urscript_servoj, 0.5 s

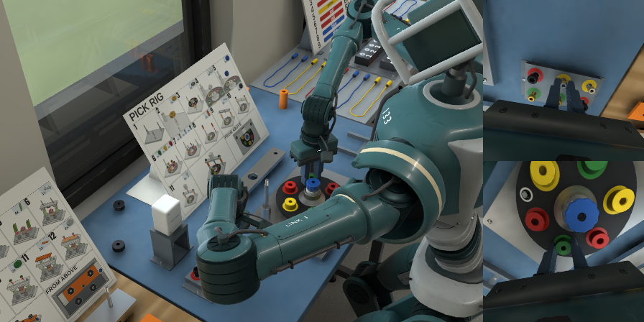R joints 100 22 -115 122 -93 67 -52, 320 -53 849, 0 0 -100, 49 87 0, 26. L joints 104 69 -123 126 -99 71 -122, 345 287 842, 0 1 -100, 0 100 1, 13. Torso joints 357. Base. Camera -139 934 1780, 44 -64 -63, -83 -56 -1
servoj([1.7499, 0.3834, -2.0150, 2.1269, -1.6250, 1.1621, -0.9095]) # right
rq_move(194) # right
servoj([1.8119, 1.2035, -2.1533, 2.2061, -1.7216, 1.2389, -2.1333]) # left
rq_move(224) # left
set_torso([0.357])
set_base([0.000, 0.000, 0.0000])

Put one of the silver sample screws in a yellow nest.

servoj([1.7464, 0.3818, -2.0180, 2.1258, -1.6312, 1.1601, -0.9075]) # right
rq_move(161) # right
servoj([1.8116, 1.2027, -2.1526, 2.2073, -1.7216, 1.2379, -2.1321]) # left
rq_move(255) # left
set_base([0.000, 0.000, 0.0001])
